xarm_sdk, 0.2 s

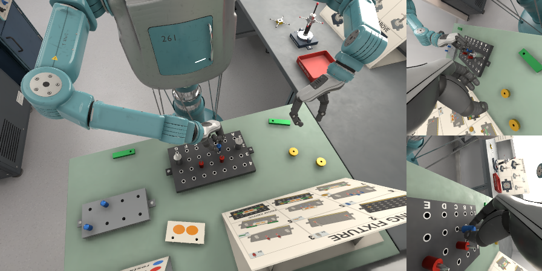R 434 30 62, 33 27 -91, -64 77 0, 3, tips 15 35 124, 16 61 125, 6 45 64. L 470 297 161, 42 6 -91, 15 98 13, 38, tips 15 -20 125, 23 -74 125, 6 -73 125. Base. Camera 759 -77 719, -50 9 -86, 25 97 -4
right.set_servo_cartesian([433.6, 29.9, 62.2, -179.9, 25.1, -139.9])
right.set_gripper_position(26)
right.move_thumb(15.4, 34.9, 123.9)
right.move_index(15.5, 60.8, 124.8)
right.move_middle(6.1, 44.9, 63.6)
left.set_servo_cartesian([470.3, 296.9, 161.3, 171.8, 23.6, 167.9])
left.set_gripper_position(341)
left.move_thumb(15.3, -20.1, 124.5)
left.move_index(23.5, -73.8, 125.1)
left.move_middle(6.1, -73.3, 125.4)
base.move(0.0, 0.0, 0.0)

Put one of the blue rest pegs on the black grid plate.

right.set_servo_cartesian([433.3, 30.1, 58.4, -181.0, 24.8, -140.4])
right.set_gripper_position(0)
right.move_thumb(16.2, 43.4, 121.4)
right.move_index(16.5, 52.9, 122.5)
right.move_middle(6.1, 44.9, 63.5)
left.set_servo_cartesian([470.2, 296.7, 161.3, 171.7, 23.6, 168.0])
left.set_gripper_position(342)
left.move_thumb(15.3, -20.3, 124.5)
left.move_index(23.4, -73.7, 125.1)
left.move_middle(6.0, -74.1, 125.0)
